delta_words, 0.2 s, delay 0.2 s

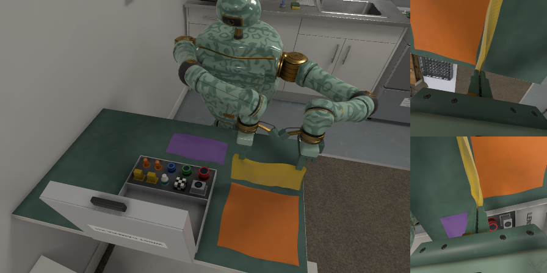R 138 651 598, -1 100 -5, -22 -5 -97, 2. L 322 649 552, -1 100 -6, 22 6 97, 2. Base. Camera 798, 1 69 73, 100 -1 0

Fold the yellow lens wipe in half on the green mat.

R left 2 near 11 tipnear 1 close 2 L left 3 near 11 tipnear 1 close 2 B500500500
